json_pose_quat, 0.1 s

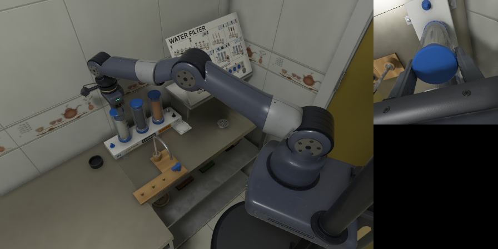R 738 48 971, 0 -1 -100, 91 -42 0, 57. Base. Camera 141 544 1614, 35 -62 -71, -89 -46 -3
{"arm": {"position": [0.738, 0.048, 0.971], "rotation": [0.003, 0.843, 0.538, -0.005], "gripper": 0.057}, "base": [0.000, 0.000, 0.000]}

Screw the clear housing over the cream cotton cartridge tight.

{"arm": {"position": [0.738, 0.050, 0.971], "rotation": [0.004, 0.938, 0.345, 0.003], "gripper": 0.052}}
